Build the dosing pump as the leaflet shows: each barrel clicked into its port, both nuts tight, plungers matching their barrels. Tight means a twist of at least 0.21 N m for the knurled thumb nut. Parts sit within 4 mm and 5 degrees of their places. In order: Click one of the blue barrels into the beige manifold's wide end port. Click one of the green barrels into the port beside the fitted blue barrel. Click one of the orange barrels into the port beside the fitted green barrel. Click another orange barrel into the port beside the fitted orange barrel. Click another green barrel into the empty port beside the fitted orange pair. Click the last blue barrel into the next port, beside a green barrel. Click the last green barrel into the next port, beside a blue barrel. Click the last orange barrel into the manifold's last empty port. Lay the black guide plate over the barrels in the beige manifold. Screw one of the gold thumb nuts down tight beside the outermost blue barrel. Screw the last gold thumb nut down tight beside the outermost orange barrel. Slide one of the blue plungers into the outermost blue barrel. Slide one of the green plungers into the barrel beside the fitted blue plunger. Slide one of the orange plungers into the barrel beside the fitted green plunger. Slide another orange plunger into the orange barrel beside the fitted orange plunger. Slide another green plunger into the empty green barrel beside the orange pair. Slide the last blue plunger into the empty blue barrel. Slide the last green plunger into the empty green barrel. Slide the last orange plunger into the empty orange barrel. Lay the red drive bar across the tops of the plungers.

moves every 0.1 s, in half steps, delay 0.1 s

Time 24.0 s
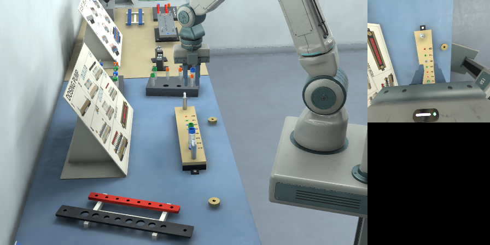C529 R504675628500600500600500507025e560565580

R502510610
R503510612
R502512610501500499500
R502512610
R502512610
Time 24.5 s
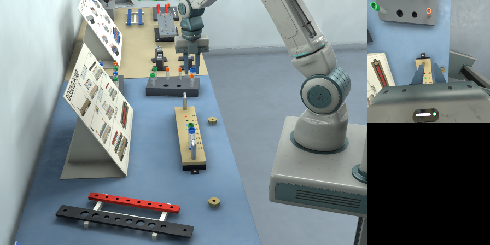C529 R505678657500600500600500507025e550573595

R502510610
R502518608e478556567
R501528603e477564569
R502538581
R501544545
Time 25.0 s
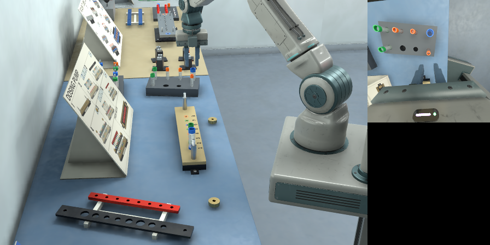C529 R505683686500600500600500507025e544588614

R501538516
R499522501
R500510500
hold
hold
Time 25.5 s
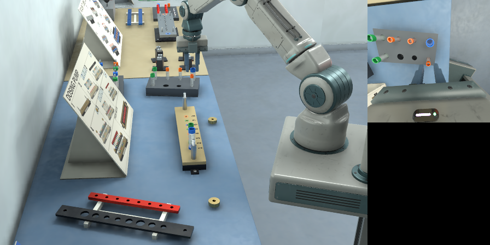C529 R505690690500600500600500507025e543594620

hold
R499516499
R497534500
R497544500
R500542500
R500530500
